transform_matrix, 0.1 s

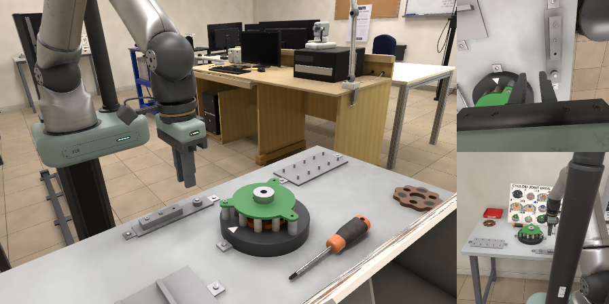R 578 104 112, 0 0 -100, -100 2 0, 20. Base. Camera 1055 -118 389, -76 51 -40, 58 81 -6
matrix: -0.017 -1.000 0.001 0.578 -1.000 0.017 -0.001 0.104 0.001 -0.001 -1.000 0.112; gripper: 0.020
base: 0.000 0.000 0.000

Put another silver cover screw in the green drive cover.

matrix: 0.335 -0.942 0.001 0.562 -0.942 -0.335 -0.001 0.092 0.001 -0.001 -1.000 0.111
